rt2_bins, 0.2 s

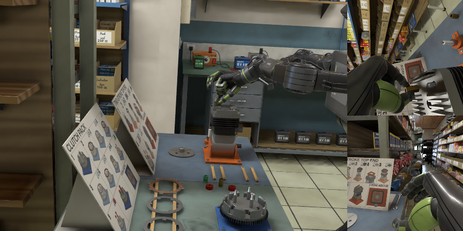R 539 -322 215, 48 62 -62, 86 -17 49, 47, tips 15 16 124, 21 78 126, 4 78 126, -13 78 122, -28 80 109. L 555 -35 222, 60 27 -75, -41 91 0, 0, tips 18 -38 123, 16 -60 126, 7 -45 62, -10 -43 56, -22 -42 51. Base. Camera 733 1591 611, 0 -96 -27, -100 -1 5

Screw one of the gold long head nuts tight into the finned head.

0 128 128 128 128 128 128 131 128 128 128 128 128 128 128 128 128 128 128 128 128 128 128 128 128 128 128 128 128 254 129 144 135 124 107 137 128 128 128 128 128 128 128 128 128 128 128 128
